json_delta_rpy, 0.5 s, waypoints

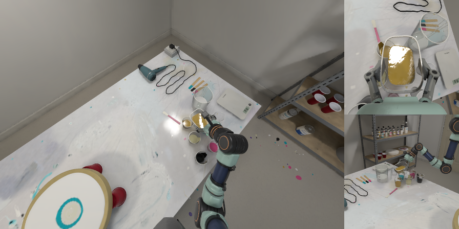R 280 -304 160, 59 -29 -75, -13 -96 26, 80. Base. Head -44 67. Camera 242 -41 745, 28 -27 -92, -70 -72 0

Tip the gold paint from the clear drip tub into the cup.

{"arm": {"position": {"x": 1.0, "y": 0.9, "z": 3.4}, "rotation": {"roll": -5.3, "pitch": 5.8, "yaw": -0.3}, "grip": 0.81}, "base": {"forward": -0.1, "left": 0.2, "turn_left": 0.0}, "head": {"pan": -0.1, "tilt": -0.1}}
